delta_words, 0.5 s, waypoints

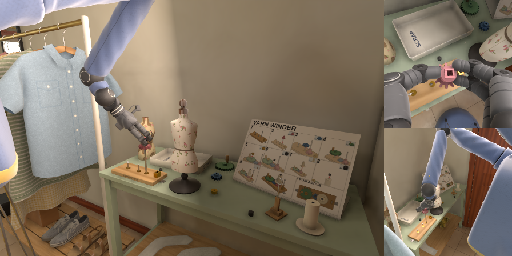R -213 291 939, 52 80 28, 53 -5 -85, 17, tips 0 -22 158, 15 16 160, -15 20 160. Base. Camera 469, 0 24 97, 100 1 0

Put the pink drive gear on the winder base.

R down 74 tipaway 0 close 15t500509497i500495498m500488493 B500500500
